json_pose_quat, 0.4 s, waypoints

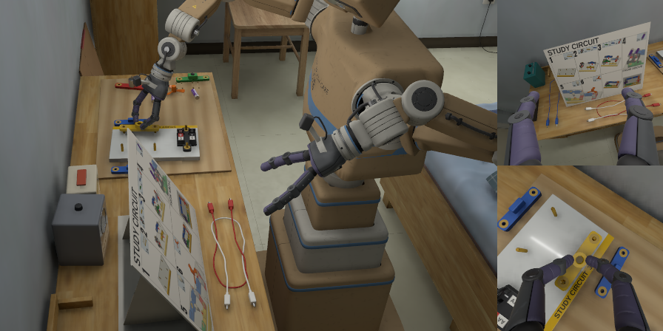R 567 -199 58, 43 21 -88, 52 -85 5, 16, tips 0 -17 145, 0 15 146. L 324 444 327, 81 -4 -58, -14 -98 -12, 126, tips 0 75 146, 0 -74 147. Base. Camera 528 1270 1016, -15 -78 -60, -99 15 5
{"right": {"position": [0.567, -0.199, 0.058], "rotation": [0.043, -0.932, -0.267, -0.242], "gripper": 0.016, "thumb": [0.000, -0.017, 0.145], "index": [0.000, 0.015, 0.146]}, "left": {"position": [0.324, 0.444, 0.327], "rotation": [0.023, -0.885, 0.093, -0.456], "gripper": 0.126, "thumb": [0.000, 0.075, 0.146], "index": [0.000, -0.074, 0.147]}, "base": [0.000, 0.000, 0.000]}

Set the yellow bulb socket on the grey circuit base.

{"right": {"position": [0.567, -0.200, 0.048], "gripper": 0.002, "thumb": [0.000, 0.003, 0.135], "index": [0.000, -0.016, 0.129]}}
